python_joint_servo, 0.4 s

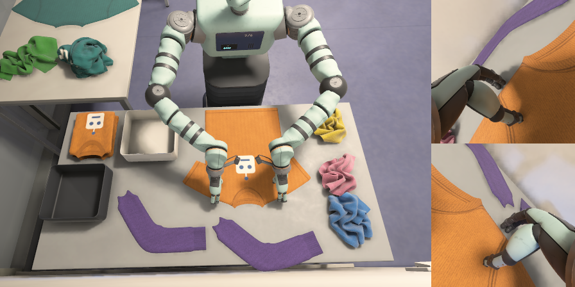R joints 94 39 -85 71 73 -72 97, 698 -114 773, 0 0 -100, 98 -18 0, 60, tips 13 3 105, 18 76 105, 4 76 105. L joints 93 39 -84 71 72 -71 95, 700 121 773, 0 1 -100, -98 -17 0, 60, tips 13 -3 105, 17 -76 106, 4 -76 105. Torso joints 145. Base. Camera 965 -98 1797, -42 -1 -91, 3 100 -3
right.servo_j([1.635, 0.674, -1.485, 1.232, 1.271, -1.250, 1.688])
right.gripper.move(0.060)
right.move_thumb(0.013, 0.003, 0.105)
right.move_index(0.018, 0.076, 0.105)
right.move_middle(0.004, 0.076, 0.105)
left.servo_j([1.623, 0.687, -1.471, 1.232, 1.262, -1.244, 1.663])
left.gripper.move(0.060)
left.move_thumb(0.013, -0.003, 0.105)
left.move_index(0.017, -0.076, 0.106)
left.move_middle(0.004, -0.076, 0.105)
torso.move(0.145)
base.move(0.000, 0.000, 0.000)

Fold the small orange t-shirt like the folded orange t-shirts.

right.servo_j([1.631, 0.670, -1.486, 1.224, 1.266, -1.244, 1.685])
right.gripper.move(0.059)
right.move_thumb(0.013, 0.004, 0.105)
right.move_index(0.018, 0.074, 0.105)
right.move_middle(0.004, 0.075, 0.105)
left.servo_j([1.620, 0.681, -1.471, 1.220, 1.259, -1.236, 1.655])
left.move_thumb(0.013, -0.004, 0.105)
left.move_index(0.017, -0.075, 0.106)
left.move_middle(0.004, -0.075, 0.105)
